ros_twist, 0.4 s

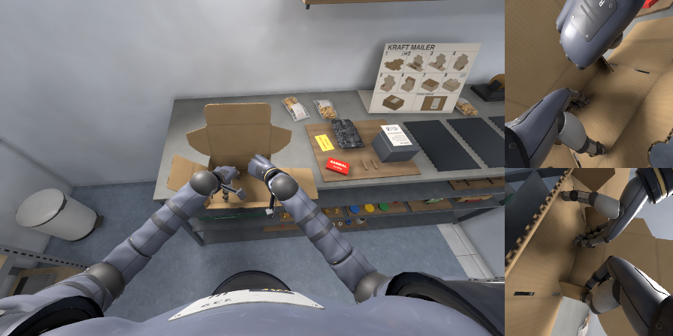R 536 -73 887, 69 -33 -65, 43 90 0, 0, tips 15 31 124, 18 42 122, 6 45 63, -10 43 56, -22 42 51. L 481 52 836, 1 -1 -100, -91 40 -1, 84, tips 15 4 124, 21 -95 125, 4 -96 124, -12 -97 122, -28 -97 106. Base. Head -4 56. Camera 118 -5 1499, 56 -3 -83, -6 -100 0

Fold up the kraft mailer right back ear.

right_twist: {linear: {x: 0.006, y: 0.010, z: -0.003}, angular: {x: -0.01, y: -0.01, z: -0.20}}
right_gripper: {position: 0.000}
right_thumb: {thumb_x: 0.000, thumb_y: 0.000, thumb_z: 0.000}
right_index: {index_x: 0.000, index_y: 0.000, index_z: 0.000}
right_middle: {middle_x: 0.000, middle_y: 0.000, middle_z: 0.000}
right_ring: {ring_x: 0.000, ring_y: 0.000, ring_z: 0.000}
right_little: {little_x: 0.000, little_y: 0.000, little_z: 0.000}
left_twist: {linear: {x: 0.000, y: 0.000, z: 0.000}, angular: {x: 0.00, y: 0.00, z: 0.00}}
left_gripper: {position: 0.082}
left_thumb: {thumb_x: 0.000, thumb_y: 0.000, thumb_z: 0.000}
left_index: {index_x: 0.000, index_y: 0.000, index_z: 0.000}
left_middle: {middle_x: 0.000, middle_y: 0.000, middle_z: 0.000}
left_ring: {ring_x: 0.000, ring_y: 0.000, ring_z: 0.000}
left_little: {little_x: 0.000, little_y: 0.000, little_z: 0.000}
cmd_vel: {linear: {x: 0.000, y: 0.000}, angular: {z: 0.000}}
head: {pan: 0.00, tilt: 0.00}
